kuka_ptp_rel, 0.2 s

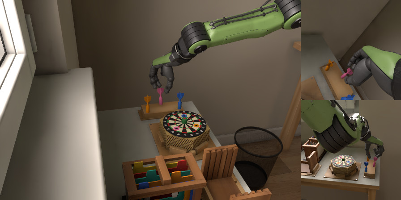R joints -6 35 86 -66 73, 404 -483 845, 0 0 -100, 43 -90 0, 29, tips 15 24 124, 24 69 125, 6 67 123, -10 40 66. Torso joints 844. Base. Camera 686 269 1295, -26 -81 -53, -95 30 2

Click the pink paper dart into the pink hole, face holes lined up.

PTP_REL {A1 0.27, A2 -0.85, A3 -4.12, A4 6.20, A5 -3.45}
GRIP(30.2)
